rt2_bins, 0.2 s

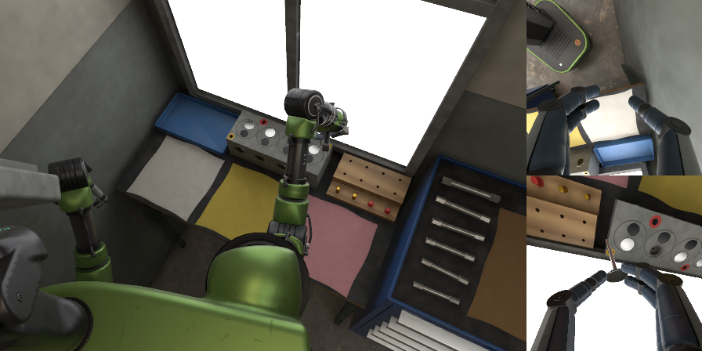R 592 -416 221, 24 -3 -97, 18 98 1, 21, tips 0 -19 145, 12 18 145, -12 21 146. L 469 268 214, 0 0 -100, 76 64 0, 40, tips 0 29 146, 12 -28 147, -12 -28 147. Base. Camera -28 -263 1247, 44 4 -90, -6 -100 -7

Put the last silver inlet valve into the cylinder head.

0 143 156 127 128 127 142 244 128 128 128 128 128 128 128 128 128 128 128 128 128 128 128 174 128 128 128 128 128 128 128 128 128 128 128 128
